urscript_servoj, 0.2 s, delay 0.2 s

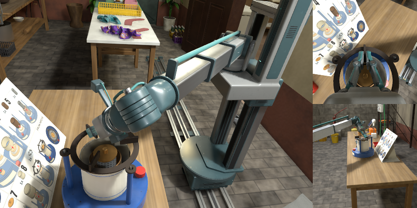R joints -50 96 247 248 -45 -103 -85, 763 593 221, 42 -57 -70, -80 -60 0, 5. Torso joints 593. Camera 723 1082 637, -21 -81 -55, -98 18 10
servoj([-0.8646, 1.6732, 0.247, 0.248, -0.7900, -1.8023, -1.4832])
rq_move(240)
set_torso([0.593])

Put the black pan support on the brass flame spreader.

servoj([-0.8633, 1.6727, 0.247, 0.248, -0.7818, -1.7990, -1.4802])
rq_move(203)
